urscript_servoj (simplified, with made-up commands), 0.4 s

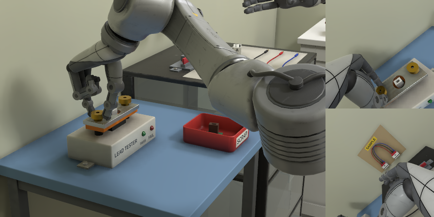R joints 11 43 9 130 61 -53 92, 611 -289 230, 34 93 -11, 92 -35 -14, 104, tips 9 -10 133, 25 112 135, 7 113 135, -11 113 131. L joints 61 40 -45 84 46 -74 39, 807 199 92, 0 1 -100, -99 15 0, 9, tips 16 -33 134, 16 -67 135, 7 -49 68, -11 -46 60. Torso joints 639. Camera 343 1008 443, 36 -86 -35, -92 -38 -1
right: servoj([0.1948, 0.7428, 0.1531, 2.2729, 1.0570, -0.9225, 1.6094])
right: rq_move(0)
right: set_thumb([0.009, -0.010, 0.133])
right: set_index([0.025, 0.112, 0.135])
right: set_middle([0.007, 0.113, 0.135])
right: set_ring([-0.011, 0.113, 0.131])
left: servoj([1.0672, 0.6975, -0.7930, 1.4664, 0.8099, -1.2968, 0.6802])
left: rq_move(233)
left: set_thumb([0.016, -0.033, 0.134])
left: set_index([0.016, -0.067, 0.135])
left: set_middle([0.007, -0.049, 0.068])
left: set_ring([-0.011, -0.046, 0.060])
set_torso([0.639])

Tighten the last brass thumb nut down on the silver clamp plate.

right: servoj([0.1951, 0.7420, 0.1517, 2.2718, 1.0560, -0.9222, 1.6086])
left: servoj([1.0812, 0.7318, -0.7936, 1.4305, 0.9783, -1.2006, 0.4265])
left: rq_move(255)
left: set_thumb([0.018, -0.063, 0.121])
left: set_index([0.022, -0.038, 0.122])
left: set_middle([0.007, -0.049, 0.067])
